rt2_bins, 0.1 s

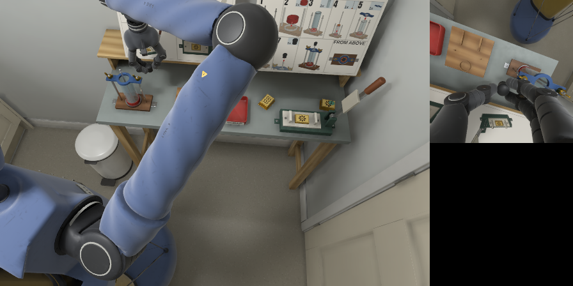R 648 40 1040, 0 1 -100, -60 80 0, 14, tips 0 -19 176, 15 18 178, -15 18 178. Base. Camera 109 -490 1856, 40 19 -90, 44 -90 1

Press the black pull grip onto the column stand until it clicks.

0 126 132 130 128 128 128 254 128 128 128 128 128 128 128 128 128 128 128 128
